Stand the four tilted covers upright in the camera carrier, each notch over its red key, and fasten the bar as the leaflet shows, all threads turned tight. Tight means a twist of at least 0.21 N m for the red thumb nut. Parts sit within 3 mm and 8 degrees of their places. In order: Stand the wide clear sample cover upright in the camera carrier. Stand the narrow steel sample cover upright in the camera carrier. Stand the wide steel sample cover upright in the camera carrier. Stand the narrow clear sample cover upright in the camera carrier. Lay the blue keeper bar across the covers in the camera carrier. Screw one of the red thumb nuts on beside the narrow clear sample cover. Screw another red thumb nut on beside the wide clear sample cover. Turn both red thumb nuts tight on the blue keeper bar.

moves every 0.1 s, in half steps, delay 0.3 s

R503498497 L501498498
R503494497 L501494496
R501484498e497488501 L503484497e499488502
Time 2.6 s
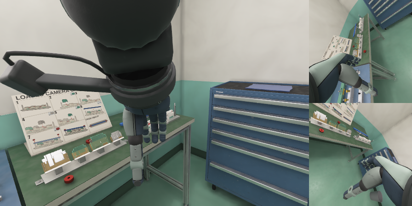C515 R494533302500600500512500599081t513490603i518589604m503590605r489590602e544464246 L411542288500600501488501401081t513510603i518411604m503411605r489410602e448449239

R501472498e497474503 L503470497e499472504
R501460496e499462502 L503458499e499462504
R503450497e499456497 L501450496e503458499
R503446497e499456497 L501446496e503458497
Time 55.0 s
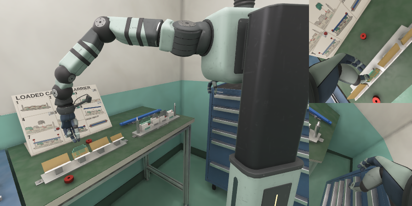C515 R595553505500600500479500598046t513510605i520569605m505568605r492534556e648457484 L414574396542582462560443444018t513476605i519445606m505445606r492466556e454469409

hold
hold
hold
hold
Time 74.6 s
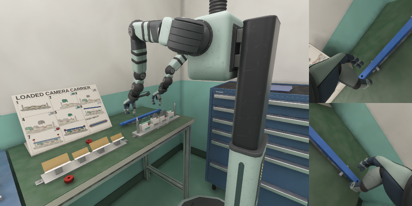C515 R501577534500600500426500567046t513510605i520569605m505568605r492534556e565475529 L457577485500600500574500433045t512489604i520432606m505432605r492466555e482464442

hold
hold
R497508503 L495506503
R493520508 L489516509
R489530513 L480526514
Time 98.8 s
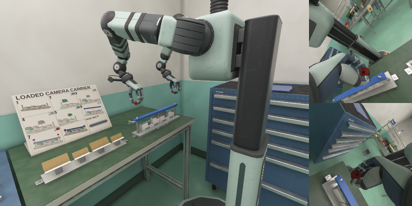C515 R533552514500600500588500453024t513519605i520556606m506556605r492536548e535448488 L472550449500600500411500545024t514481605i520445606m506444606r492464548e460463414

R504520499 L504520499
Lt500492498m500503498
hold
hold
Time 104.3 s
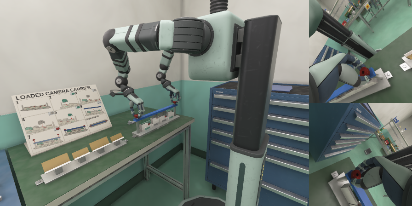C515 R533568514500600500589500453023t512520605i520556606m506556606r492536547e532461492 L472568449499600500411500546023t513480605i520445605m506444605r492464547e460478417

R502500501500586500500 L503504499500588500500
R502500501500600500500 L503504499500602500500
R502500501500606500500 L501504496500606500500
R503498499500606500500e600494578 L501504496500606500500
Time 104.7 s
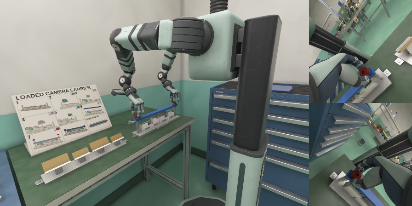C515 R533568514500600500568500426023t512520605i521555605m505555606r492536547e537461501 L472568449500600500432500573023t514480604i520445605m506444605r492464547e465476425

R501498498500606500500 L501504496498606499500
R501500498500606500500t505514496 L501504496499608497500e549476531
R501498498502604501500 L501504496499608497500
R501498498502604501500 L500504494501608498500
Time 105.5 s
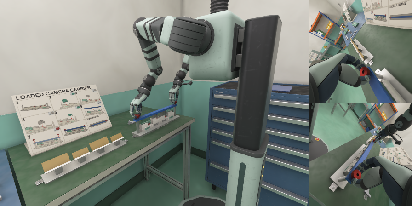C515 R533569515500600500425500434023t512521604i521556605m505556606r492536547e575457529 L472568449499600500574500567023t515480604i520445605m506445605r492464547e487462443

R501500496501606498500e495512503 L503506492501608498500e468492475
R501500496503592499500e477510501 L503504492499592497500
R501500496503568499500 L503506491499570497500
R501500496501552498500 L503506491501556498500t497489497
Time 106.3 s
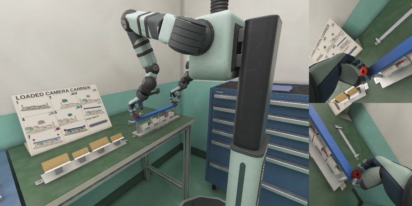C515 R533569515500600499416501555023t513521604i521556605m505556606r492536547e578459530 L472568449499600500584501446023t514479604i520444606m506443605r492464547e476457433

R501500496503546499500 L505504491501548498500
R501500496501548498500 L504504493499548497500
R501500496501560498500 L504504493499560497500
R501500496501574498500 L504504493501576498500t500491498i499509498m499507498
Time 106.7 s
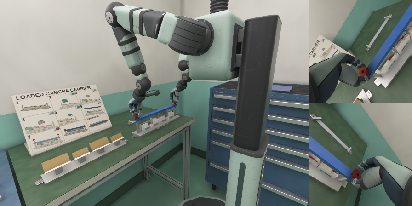C515 R533569515500600500440500580023t512521604i520556606m505556606r492536547e559459522 L471568449499600500560501420023t512479604i520444606m506443605r492464547e465455417

R501500496503586499500 L504504493501588498500
R501500496503598499500e462510462 L504504495501598498500
R501500496501604498500e472500465 L502504494501604498500
R501500496499606497500 L502502494501606498500t502489498i499507498
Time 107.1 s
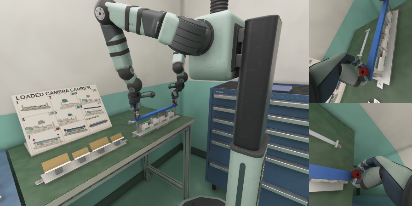C515 R533568515499600499485500599023t512521604i520556606m505556606r492536547e544461511 L472568449499600500516500401023t511479604i520444606m505443605r492464547e459456404

R501498498498606499500e489506488 L502502494499608497500
R501500498498606499500 L502502494498608499500
R501498498500606500500 L502502494498608499500
R501498496500606500500e510522520 L502502494498606499500
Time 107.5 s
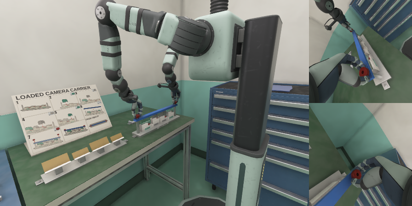C515 R533569514500600500559500581023t513521604i520556606m505556606r492536547e539463505 L472568449499600501443500418023t512479604i520445606m505443605r492464547e459456405

R501500498498606499500t503513497i498490497m501493497 L502502494498606499500
R501498498498604499500 L500502494499606497500
R501498498499604502500 L500502494499606497500
R501498498500604500500 L501502496498606499500
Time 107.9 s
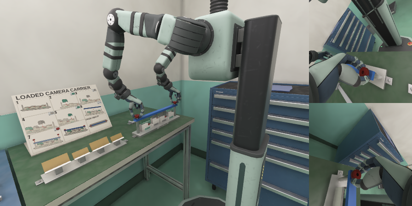C515 R533569514500600501599500514023t513521604i520556606m505556606r492536547e540466507 L472568449499600500401499484023t512480604i520445605m505444605r492464547e465459420

R500496500500600500500 L501500496498602499500
R500496500500582500500 L501500496498582499500
R501496498499558502500 L500500494500558500500
R501496498499528502500 L500500494500532500500
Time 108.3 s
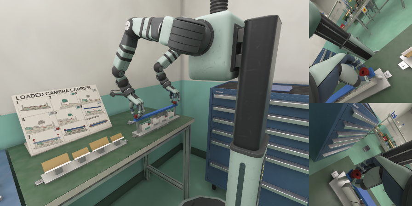C515 R533569514500600500580500440023t513520605i520556606m506555606r492536547e549473519 L472568449499600500419500559023t513480605i520445605m505444605r492464547e479463438

R501496498500508500500
hold
hold
Rt503512498i498491498m500494498 Lt501489498i499505499m501504499
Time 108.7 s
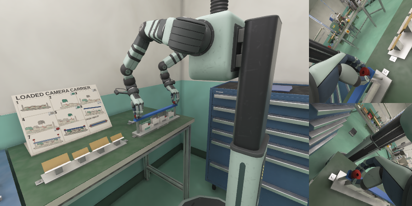C515 R533569514500600500554500416023t512521604i520556606m506556606r492536547e561477527 L472568449499600500446500584023t513481605i520445605m505445605r492464547e493465448

Rt501505499i499496499m500497499 Lt500495499i500502499m500502499
Rt500500499i501500500m500501500 Lt500500499i500500499m499500500
Rt500499500i500501500 Lt500501500i500499500m500499500
R501498498 Lm500499500
Rt500499500i499501499m500500499 Lt500500501i500499500m500498500
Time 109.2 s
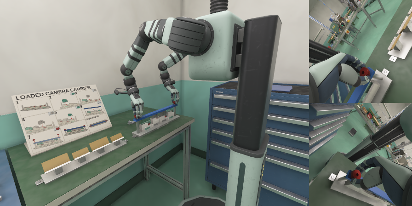C515 R533569514500600500553500415023t513520605i520556606m506556606r492536547e562477527 L472568449499600500446500584024t513481605i520445605m505444605r492464547e494465448

Rt500498500i500501500m500501500 L501500498t500501500i500498500m500498500
Rt500495500i500506500m500506500r500499501 Lt500504500i500493500m500494500r500501501
Rt500492500i500510500m500511499r500499504 Lt500508499i500490500m500491500r500501504
Rt500494500i500507499m500509499r500498505 Lt500505499
Rt500497500m500504500r500499505 Lt500502500i500495500r500501505
Rr500499504 Lt500499500m501498500r500501505
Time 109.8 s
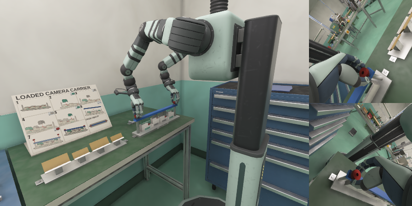C515 R533569515500600500554500416030t512517605i520560606m506560606r492536547e561477527 L472569449499600500446500584030t513484605i520442605m505441605r492465547e494465448

Rm500499500r500500503
Rr500500502
Re497514501
hold
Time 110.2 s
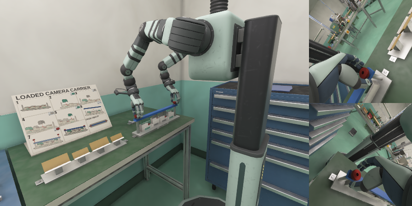C515 R533569515500600500554500416043t512512605i520567605m506568606r492534553e561477527 L472569449499600500446500584043t512489605i520434605m505433605r492466553e494465448

R501500496500494500500 L501500498500492500500
R501502496500482500500 L503500499500482500500
R499502496500474500500 L501500498500476500500
R499500496502470501500e460478474 L499500497500470500500
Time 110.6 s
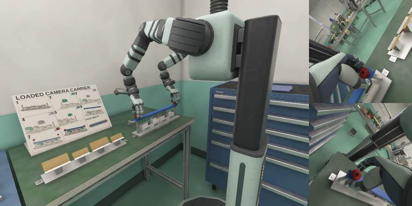C515 R533569515500600500554500416043t512512605i520567605m506567605r492534555e562479528 L472569449499600500446500584043t513488604i520433605m506433605r492466555e494465448

R499498496502450501500 L501500498502450501500
R502498494500420500500 L501500496502420501500e415490433
R502498494500400500500 L501500496502400501500
R499498496502394501500 L501498496502396501500
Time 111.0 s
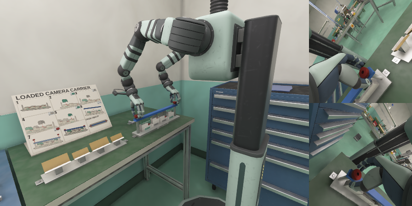C515 R533569514500600500567500426043t512512605i520567605m506567605r492534555e556476524 L472569449500600499432500573043t513488604i520433605m506433605r492466555e488465444

R501498496502396501500 L503498497500396500500
R506498500502396501500 L504498499499396502500
R506500500500396500500 L506498500499396502500
R504500499500396500500 L504498501500396500500
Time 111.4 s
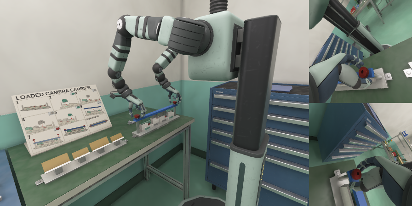C515 R532569514500600500599500486043t512512605i520567605m506567605r492534555e543469512 L472569449499600500401499513043t513488604i520433605m506433605r492466555e471461429

R502500501500396500500e486478472 L502498501500396500500e470494427
R502498501500396500500 L502498501501396503500
R502500501502396501500 L504500501499394502500
R502500501499396502500 L504498501499394502500
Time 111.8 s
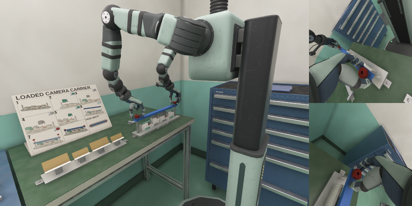C515 R533569514500600500579500561043t512512605i520567605m506567605r492534555e537462501 L472569449500600499421499439043t513488604i520433605m506433605r492466555e461457412

R504500501499398502500 L502498501499398502500
R504500501499402502500e523492531 L502500501499402504500
R502500501499414502500 L502502501499414504500e509506537
R501498503499432502500 L502500501499432502500
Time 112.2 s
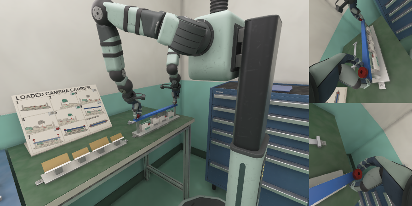C515 R532569514501600500512500599043t512512605i520567605m506567605r492534555e535458497 L472569449500600499489499401043t513488604i520433605m506433605r492466555e458456401

R500498500499446502500 L500498500499446502500
R501500498500452500500 L501498498499452502500
R503500499500452500500 L501498498499452502500e540504575
R501498498499452502500 L500500500499452502500
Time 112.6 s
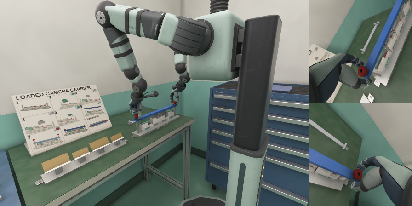C515 R533569514500600500450500587043t512512605i520567605m506567605r492534555e542456506 L472569449500600500551499414043t513488604i520433605m506433605r492466555e460457408

R501496498499452502500 L500500500499452502500
R500498500499450502500 L498498499499450502500
R498498499499450502500 L498498499499450504500
R499498497500438500500 L499500497499438504500
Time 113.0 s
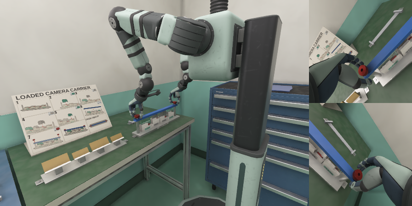C515 R533569514500600500423500564043t512512605i520567605m506567605r492534555e557454519 L472569449500600500577500437043t513488604i520433605m506433605r492466555e468457423

R499498497500416500500 L499500497499416502500
R499498497500402500500 L499498497499402502500e525520527
R501498498500396500500 L501498498499396502500
R501498496500394500500 L499500497501396503500
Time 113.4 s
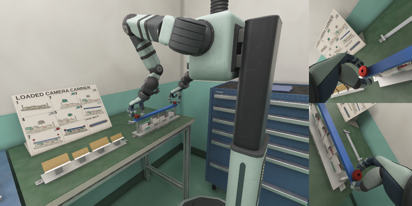C515 R533569514500600501404500529043t512512605i520567605m506567605r492534555e570455526 L472569449500600500596500472043t513488604i520433605m506433605r492466555e478461436

R499500496500394500500 L499500496499394502500e515512513
R499500496498394499500 L501500496500394500500
R503498497498394499500 L503498499500396500500e499518504
R503498497500396500500 L501500496500396500500
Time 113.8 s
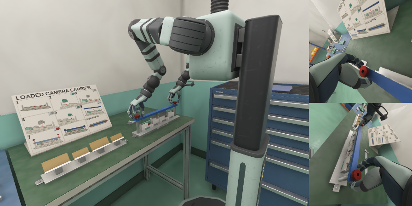C515 R533569515500600501411500454043t512512605i520567605m506567605r492534555e570455526 L472569449499600500589501546043t513488604i520433605m506433605r492466555e482465440

R502498494501396498500 L501498496499396502500e482524492
R500498494501396498500 L501498496500396500500
R499498496500396500500 L501498498500398500500
R501500496500396500500 L501500496500396500500e450522456
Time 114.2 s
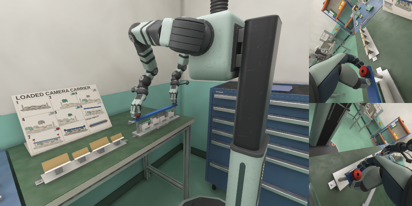C515 R533569515499600500471500404043t512512605i520567605m506567605r492534555e557459521 L472569449499600500528500596043t513488604i520433605m506433605r492466555e481468441

R501500496501396498500 L501500496500396500500
R502498494501408498500 L501498496500408500500
R501498496500426500500 L502498494500426500500
R503500497500452500500 L503498497499452502500
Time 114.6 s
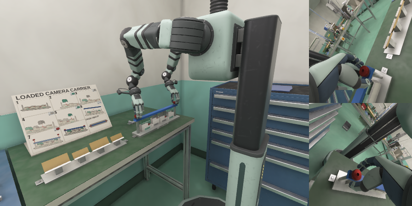C515 R533569515499600500549500413043t512512605i520567605m506567605r492534555e540463507 L472569449500600500451500587043t513488604i520433605m506433605r492466555e472473433

R504500499500480500500 L504498499499480502500
hold
hold
hold
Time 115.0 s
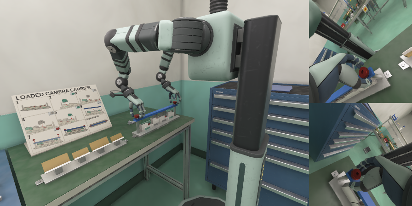C515 R532569514500600500588500452043t512512605i520567605m506567605r492534555e529466489 L471569448500600499412500547043t513488604i520433605m506433605r492466555e461478419

Rt500504500i500497500m500497500 Lt500496500i500503500m500503500
Rt500505500i500495501m500495500 Lt500495500i500505500m500505500
Rt500505500 Lt500495500i500505500
Rt500505500i500495500m500495500 Lt500496500i500505500m500505500
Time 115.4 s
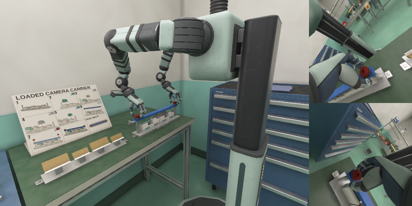C515 R533569514500600500589500454043t512512605i520567605m506567605r492534555e529466488 L472569449499600499411500546043t513488604i520433605m506433605r492466555e460478418

Rt500505500i500494500m500495500 Lt500496500i500505500m500505500
Rt500504500i500494500m500495500 Lt500496500i500505500m500505500
Rt500505500i500494500m500495500 Lt500496500i500505500m500505500
Rt501500500i500499500m500495500 Lt500501500i500505500m500505500
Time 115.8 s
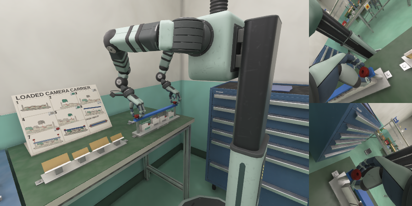C515 R532569514500600500589500454033t512517605i520562606m506562605r492534555e529466488 L472569449499600499411500546032t513483604i520439605m506438605r492466555e460478418

Rt500499500m500497500 Lt500499500i500501500m500501500
Rt501506499i499495499 Lt500493499i500502499m500502499
Rt501512497i499493498m499497498r500500498 Lt501487497i499504498m500503498r500500498
Lt501485496i499506498m499505497
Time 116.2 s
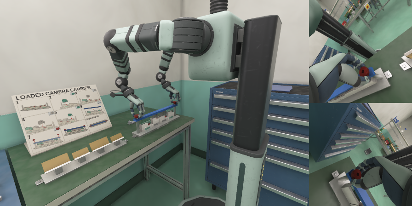C515 R532569514500600500589500454025t512519605i521557606m506557606r492534555e529466488 L472569449499600499411500546026t513481605i520443606m506443606r492466555e460478418

Rt500511497i499493498m500496498r500500497 Lt501487497m499505498r500500497e499512504
L504498499i499507498m500506498
Rr500500498 Lr500500498e501520503
R503498499500512500500t501511498r500500498 L504498499502512501500r500500498
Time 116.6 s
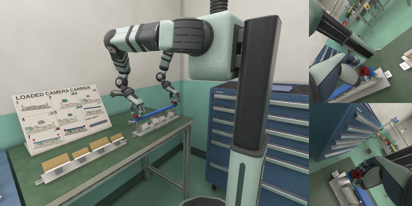C515 R532569514500600500589500454023t513520604i520557606m505556605r492534554e529466488 L471569449499600499411500546024t513479604i520443605m505444605r492466554e460478418

R503498499500536500500 L503500499501536498500e528480548
R503498499499562502500r500500498 L503498499500564500500t501487497i499507499r500500498
R504498499499586502500t501512497i499492498r500500498 L503498499500586500500
R503498499500602500500 L503498497500600500500t500487497r500499498
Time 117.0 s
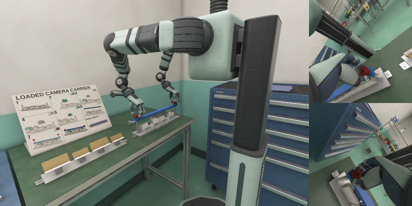C515 R532569514501600500587500450023t512520604i521557605m506556605r492534551e529466490 L472569449499600500413500549023t513480604i520444605m506444605r492466551e460481418

R503498499500604500500m499495498r500501498 L501498496500604500500
R503498499500606500500t503514497i498492498 L501500496500606500500
R501496496500606500500m500494498 L501500496500604500500
R501496496500604500500r500501499e578478551 L501498496500604500500r500499499e542472527
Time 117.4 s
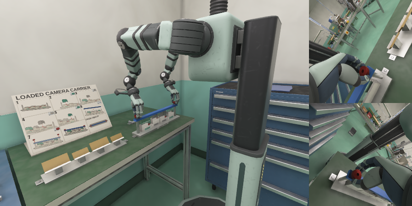C515 R532569514500600500543500410023t511521604i521556605m506556605r492534549e541463508 L472569449500600500456500590023t514479604i520443606m506444605r492466549e472473434

R501498496500604500500t504515496 L499498496500606500500
R501498496502606501500t505515496r500501499 L499500496501606498500
R501496496502604501500 L500500494501604498500e520476504
R499496496500604500500 L499500496501602498500e499490496
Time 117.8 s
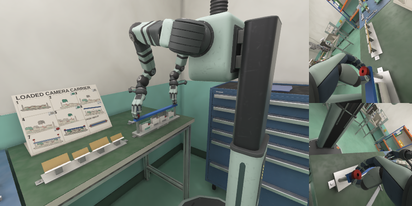C515 R533569514500600500466500406023t510520605i521556605m505556605r492535547e558459521 L472569449499600500533500594023t513479604i520443606m506444605r492465548e483466442

R499498496500604500500 L499500496501602498500e476498483
R500498494501604498500 L499500496501604498500e469496479
R500498494501604498500 L501500496501604498500
R500498494500592500500e473502491 L501500496501592498500
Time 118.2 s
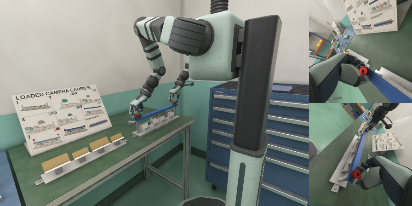C515 R533569515500600500413500450023t511521604i521556605m506556605r492536546e571455527 L472569449500600500587501550023t513479604i520443606m506444605r492464547e488461443

R502498494502570501500e467500487 L502500494501568498500
R502498494503554499500 L504500495501552498500
R502498494501548498500 L504502495501548496500
R503498492501546498500 L504502495501546496500
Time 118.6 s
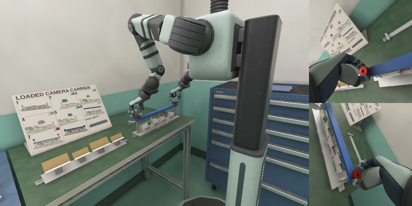C515 R533569515500600499405500533023t511520604i520556605m506556605r492536546e571455527 L472569449499600499595500468023t513479604i520443606m506444605r492464547e481458438

R501500492501546498500 L504500495501546496500
R500500494501546498500 L506500496501548496500
R502498494503548499500t506514497 L506500496501548496500
R502498494503550499500 L505500497501548496500
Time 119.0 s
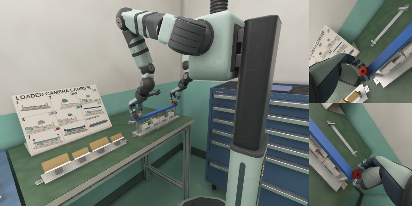C515 R533569515500600499425500566023t511521604i520556605m506556605r492536546e559454520 L472569449499600499576500434023t513478604i520443606m506443605r492464547e471456426

R499498496503560499500 L505500497501560496500t500490498i499509498m500508498r499499500
R499498496501576498500 L505500497501578498500
R499498496501588498500 L505500497501590496500
R499498496503596499500e482516484 L505500497501598496500t502489497
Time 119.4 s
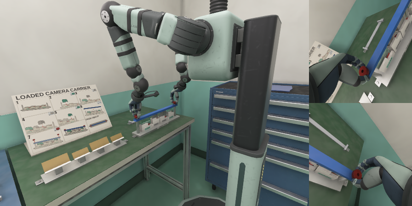C515 R533569515499600499453500588023t511521604i521556606m506556605r492536546e543456508 L471569449499600499548500412023t512478604i520443606m506443605r492464547e461455410

R499498496503602499500 L505498497501604496500
R499498496501606498500 L505498497499606497500
R499498497500606500500 L503498497499606497500t503487497i499506498
R499498497500606500500 L504498495499606497500
